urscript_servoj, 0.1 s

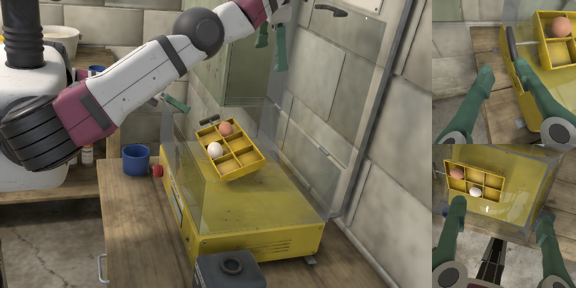R joints 117 12 16 -150 113 -156, 544 17 500, 22 16 -96, 1 -99 -16, 100. L joints -9 65 85 -56 31 -41, 474 428 187, 84 -34 -43, -16 -90 40, 30. Torso joints 851. Camera 131 -803 737, 32 83 -46, 95 -30 12
servoj([2.0345, 0.2017, 0.2797, -2.6267, 1.9671, -2.7232]) # right
rq_move(0) # right
servoj([-0.1633, 1.1338, 1.4879, -0.9718, 0.5426, -0.7198]) # left
rq_move(177) # left
set_torso([0.851])

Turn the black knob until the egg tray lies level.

servoj([2.0371, 0.2016, 0.2727, -2.6272, 1.9634, -2.7254]) # right
servoj([-0.0871, 1.0518, 1.4652, -1.1183, 0.5739, -0.6409]) # left
